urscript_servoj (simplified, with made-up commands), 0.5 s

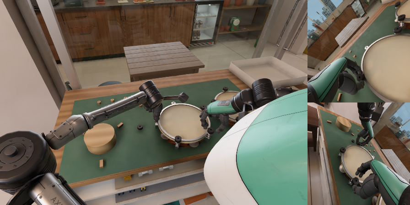R joints 117 62 -81 133 84 -68 33, 473 -87 96, -2 -2 -100, 75 66 -3, 30, tips 15 24 124, 24 69 125, 7 70 125, -10 41 60, -22 40 55. L joints 134 48 -106 113 76 -64 56, 592 102 80, -2 1 -100, -97 25 2, 18, tips 15 -31 124, 23 -64 125, 6 -63 125, -10 -40 63, -21 -39 57. Torso joints 113. Base. Camera 112 214 569, 75 -16 -64, -22 -98 -1
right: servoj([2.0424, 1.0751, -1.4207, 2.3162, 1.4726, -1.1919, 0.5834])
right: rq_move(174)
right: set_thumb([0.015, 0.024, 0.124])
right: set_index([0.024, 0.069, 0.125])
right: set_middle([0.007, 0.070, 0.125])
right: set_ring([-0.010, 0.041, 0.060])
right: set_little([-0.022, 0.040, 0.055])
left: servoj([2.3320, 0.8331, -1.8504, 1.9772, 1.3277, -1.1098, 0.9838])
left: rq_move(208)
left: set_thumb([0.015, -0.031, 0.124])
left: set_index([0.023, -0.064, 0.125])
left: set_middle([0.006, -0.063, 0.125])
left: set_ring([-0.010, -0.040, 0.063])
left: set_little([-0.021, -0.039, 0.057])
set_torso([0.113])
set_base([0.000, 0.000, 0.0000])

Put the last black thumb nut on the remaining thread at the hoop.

right: servoj([1.8811, 0.9360, -1.2963, 1.9269, 2.0990, -1.3588, -0.7704])
right: rq_move(172)
right: set_index([0.024, 0.071, 0.126])
right: set_middle([0.007, 0.071, 0.125])
right: set_ring([-0.010, 0.040, 0.065])
right: set_little([-0.021, 0.038, 0.059])
left: servoj([2.0838, 0.8464, -1.6127, 1.6497, 1.9854, -1.0870, -0.4918])
left: rq_move(249)
left: set_thumb([0.016, -0.050, 0.117])
left: set_index([0.022, -0.053, 0.121])
left: set_middle([0.006, -0.054, 0.121])
left: set_ring([-0.009, -0.040, 0.059])
left: set_little([-0.021, -0.040, 0.054])
set_torso([0.112])
set_base([0.000, 0.000, -0.0004])
